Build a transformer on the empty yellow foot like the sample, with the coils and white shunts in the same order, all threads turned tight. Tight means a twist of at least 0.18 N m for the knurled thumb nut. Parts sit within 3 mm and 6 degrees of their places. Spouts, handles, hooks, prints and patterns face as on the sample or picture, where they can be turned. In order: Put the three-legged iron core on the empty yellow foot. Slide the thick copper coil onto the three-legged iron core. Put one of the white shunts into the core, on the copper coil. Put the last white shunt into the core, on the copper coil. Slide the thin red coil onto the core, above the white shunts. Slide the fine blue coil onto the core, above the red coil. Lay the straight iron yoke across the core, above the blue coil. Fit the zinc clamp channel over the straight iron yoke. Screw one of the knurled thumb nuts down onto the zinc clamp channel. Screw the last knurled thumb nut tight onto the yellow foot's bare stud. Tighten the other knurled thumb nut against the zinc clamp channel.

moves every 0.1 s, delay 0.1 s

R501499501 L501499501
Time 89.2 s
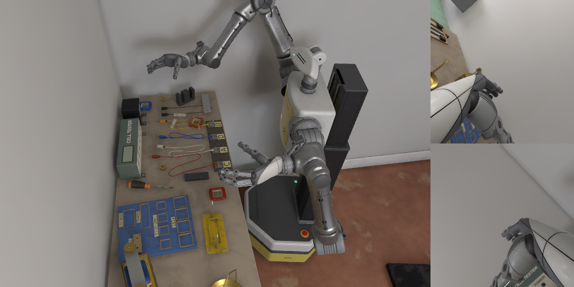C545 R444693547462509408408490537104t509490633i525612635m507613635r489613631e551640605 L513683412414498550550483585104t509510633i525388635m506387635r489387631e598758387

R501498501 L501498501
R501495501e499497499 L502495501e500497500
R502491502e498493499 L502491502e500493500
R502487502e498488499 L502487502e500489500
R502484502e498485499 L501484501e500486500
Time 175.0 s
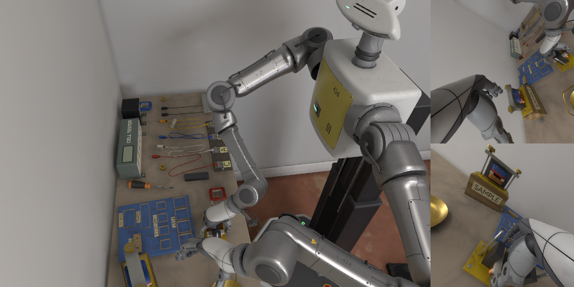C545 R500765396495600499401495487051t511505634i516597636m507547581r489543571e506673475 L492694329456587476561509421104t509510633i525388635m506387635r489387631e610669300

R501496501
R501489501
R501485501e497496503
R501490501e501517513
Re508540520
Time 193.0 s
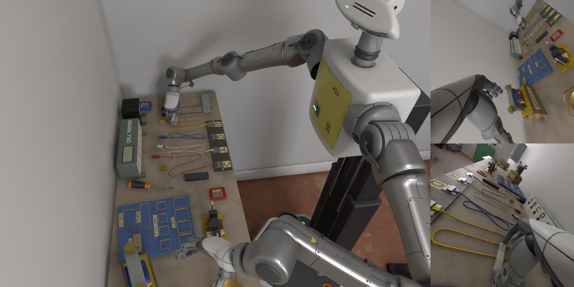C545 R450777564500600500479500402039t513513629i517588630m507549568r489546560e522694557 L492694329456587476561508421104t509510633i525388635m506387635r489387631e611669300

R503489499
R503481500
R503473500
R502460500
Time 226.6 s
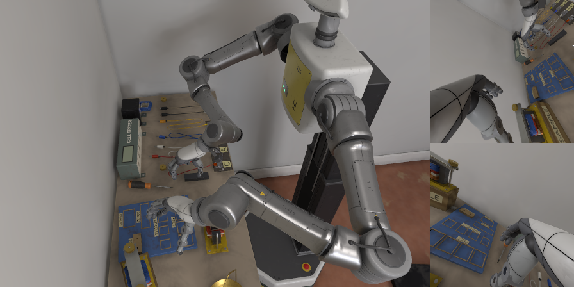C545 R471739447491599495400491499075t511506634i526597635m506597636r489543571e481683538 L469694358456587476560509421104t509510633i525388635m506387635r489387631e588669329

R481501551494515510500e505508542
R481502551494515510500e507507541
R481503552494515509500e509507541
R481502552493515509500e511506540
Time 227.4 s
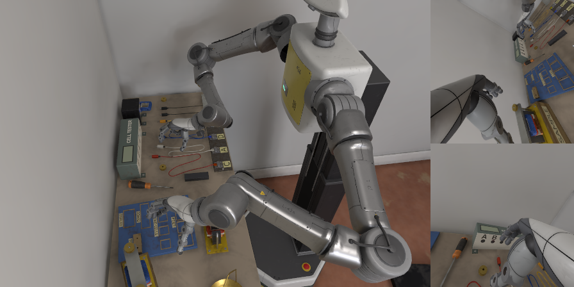C545 R454740489461591487415470544075t511505634i526597635m506597636r489543571e490688573 L470694358456587476560509421104t509510633i525388635m506387635r489387631e588669329

R480504550495515506500e514500531
R480504551495515504500e514498529
R480505551495515502500e513496527
R479506550496515501500e512495524
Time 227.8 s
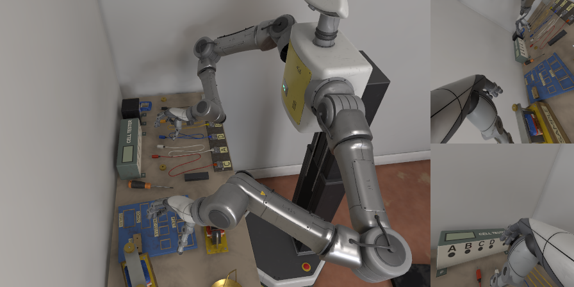C545 R444742510452587489429469563075t511505634i526597635m506597636r489543571e496687586 L470694358456587476560509421104t509510633i525388635m506387635r489387631e588669329

R479507550496515499500e511494521
R479506550496515498500e510492520
R479507550497515496500e509492518
R479508549497514494500e507491515
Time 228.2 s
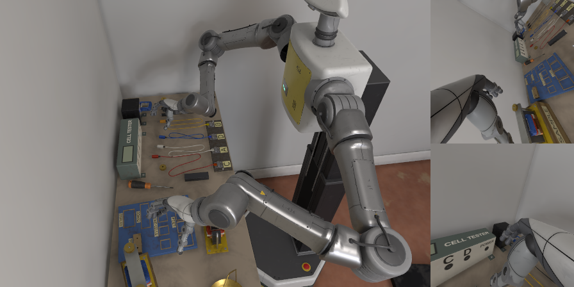C545 R435745531452588494444475579075t511505634i526597635m506597636r489543571e501684595 L470694358456587476560509421104t509510633i525388635m506387635r489387631e589669329

R479508549497514493500e505491512
R479508549497514492500e503490510
R479509550497514491500e501491507
R479509549497514492500e500492504
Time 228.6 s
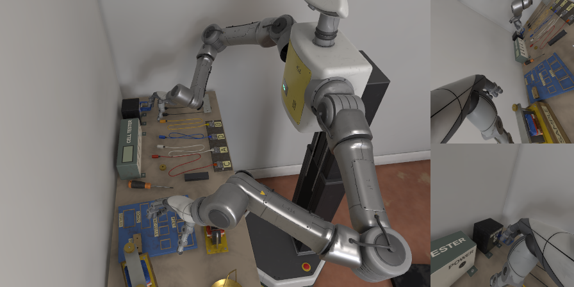C545 R426749552461592499459484590075t511505634i526597635m506597636r489543571e503680600 L470694358456587476561509421104t509510633i525388635m506387635r489387631e589669329

R479508549497515492500e498494501
R479508549497514492500e495495497
R478509549497514492500e493497494
R478509549497514492500e490499489
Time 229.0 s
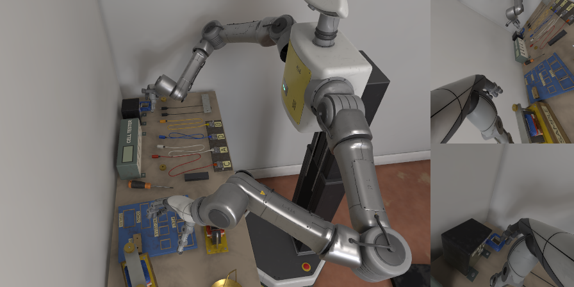C545 R417754573473596501477493597075t511505634i526597635m506597636r489543571e501677600 L470694358456587476561509421104t509510633i525388635m506387635r489387631e589669329

R479510548497514492500e488502484
R480511546497513493500e485504479
R486515532498509495500
R493518518500505497500
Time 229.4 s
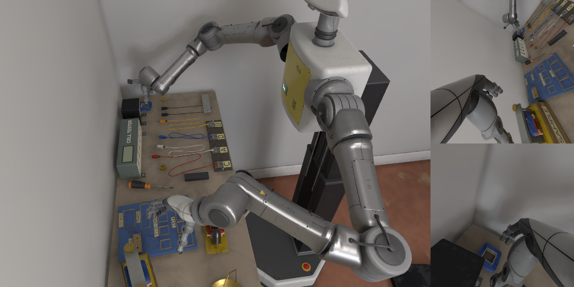C545 R409759592485599500496500600075t511505634i526597635m506597636r489543571e497679593 L470694358456587476561508421104t509510633i525388635m506387635r489387631e589669329

R499514506501502499500
R501506501
hold
hold
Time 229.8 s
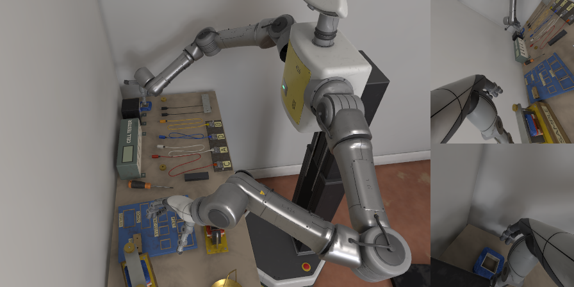C545 R407764595487599500499500600075t511505634i526597635m506597636r489543571e496681590 L470694358456587476561509421104t509510633i525388635m506387635r489387631e589669329

hold
R501500500
hold
hold
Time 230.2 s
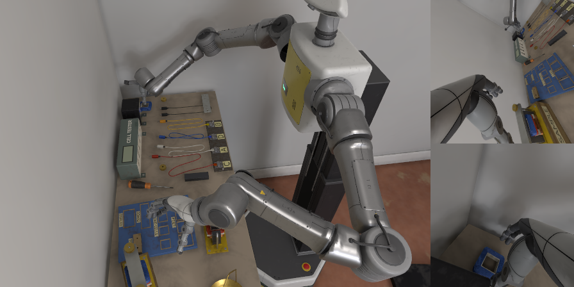C545 R407764595486599500499499600075t511505634i526597635m506597636r489543571e496681590 L469694358456587476561508421104t509510633i525388635m506387635r489387631e589669329

hold
hold
R501499500
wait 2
R501505499
R501511499
R501517499
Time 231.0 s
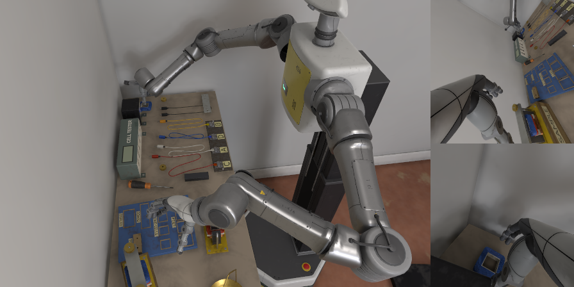C545 R407766594486599500499500600075t511505634i526597635m506597636r489543571e495683588 L470694358456587476561508421104t509510633i525388635m506387635r489387631e589669329

R501519500
R501519499
R501513500
R502506500
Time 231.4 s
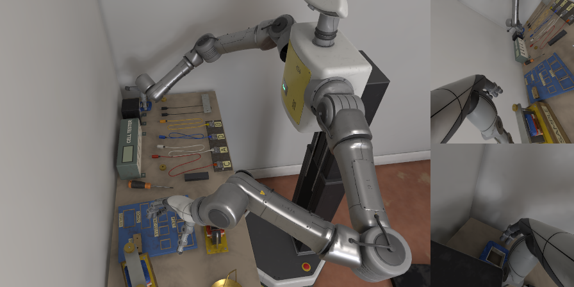C545 R407774594487599500499500600075t511505634i526597635m506597636r489543571e495688584 L469694358456587476561508421104t509510633i525388635m506387635r489387631e589669329

R502501501
hold
Rt500501500i500498500m500498500
Rt501504500i500495500m500495500
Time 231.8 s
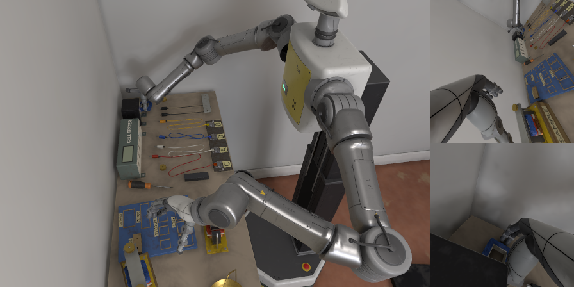C545 R407775594486599500499499600075t511505634i526597635m506597636r489543571e495688584 L470694358456587476561509421104t509510633i525388635m506387635r489387631e589669329

hold
Rt501504500i500495500m500495500
Rt501504500i500495500m500495500
Rt501504500i500495500m500495500
